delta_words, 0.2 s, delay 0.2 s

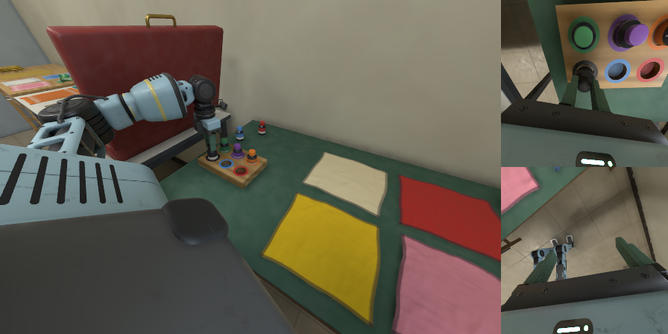R 413 262 -270, 1 100 1, 61 0 -79, 110. L -153 360 555, -1 100 -1, 63 0 -78, 24. Base. Head 52 40. Camera 448, 0 64 77, 100 0 0

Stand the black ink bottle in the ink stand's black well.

L down 11 tipaway 0 close 4 B500500500 E500500
